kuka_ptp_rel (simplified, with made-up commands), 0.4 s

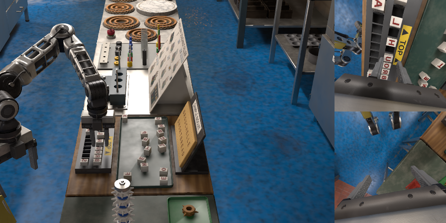R joints 112 14 -87 89 -68 98 -103, 403 -3 230, 0 0 -100, 0 100 0, 110. L joints 29 109 -42 126 97 -72 -26, 282 415 62, 1 1 -100, 77 64 1, 35. Torso joints 325. Base. Camera 1329 -547 1020, -53 68 -51, 78 62 2

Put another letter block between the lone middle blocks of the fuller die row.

R: PTP_REL {A1 0.01, A2 0.07, A3 0.02, A4 0.10, A5 0.01, A6 -0.02, A7 0.03}
L: PTP_REL {A1 -0.06, A2 -22.03, A3 13.52, A4 -18.76, A5 -10.16, A6 -19.92, A7 -16.24}
